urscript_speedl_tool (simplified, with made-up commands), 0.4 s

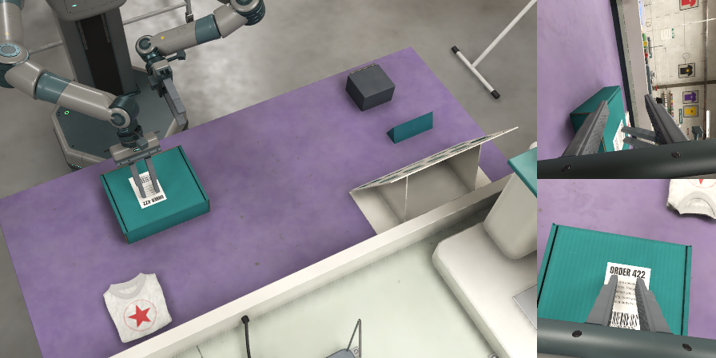R -304 1583 996, 19 91 -38, -89 0 -45, 30. L -226 1528 1228, 44 18 -88, 8 -98 -16, 61. Base. Camera 1669, 2 84 55, 100 -2 0

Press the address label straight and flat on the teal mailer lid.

right: speedl(in_tool([-0.056, 0.000, -0.026, 0.00, 0.00, 0.00]), a=5)
right: rq_move(196)
left: speedl(in_tool([0.000, 0.000, 0.000, 0.00, 0.00, 0.00]), a=5)
left: rq_move(134)
set_base([0.000, 0.000, 0.000])
